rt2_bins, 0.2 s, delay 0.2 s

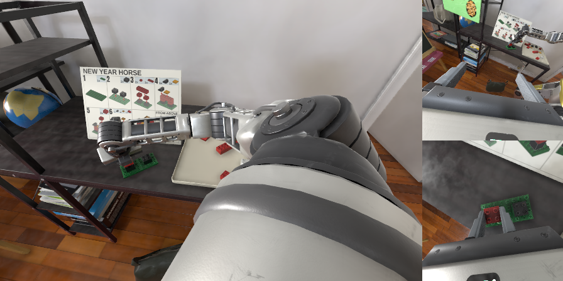R 540 -290 54, 41 -22 -88, -47 -88 0, 31. L 318 401 276, 53 -78 -34, -82 -57 4, 110. Base. Head -62 43. Camera 80 -73 524, 35 -65 -68, -88 -48 0

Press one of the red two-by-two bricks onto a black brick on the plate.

0 128 128 125 128 128 128 255 128 128 128 128 128 128 0 128 128 128 128 128
